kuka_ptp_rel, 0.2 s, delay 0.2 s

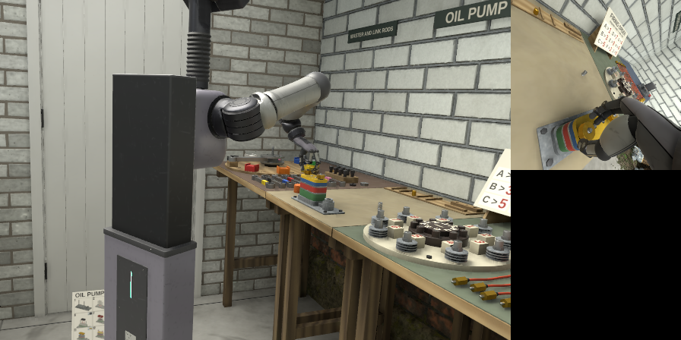R joints 115 17 54 86 -81 -98 150, 513 -106 967, 0 0 -100, -4 -100 0, 35, tips 12 16 104, 20 63 106, 5 63 105, -8 34 55. Torso joints 776. Base. Camera -834 -907 1203, 78 60 -16, 62 -78 6

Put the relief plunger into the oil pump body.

PTP_REL {A1 1.18, A2 3.70, A3 -2.75, A4 -0.28, A5 -4.99, A6 5.64, A7 -10.76}
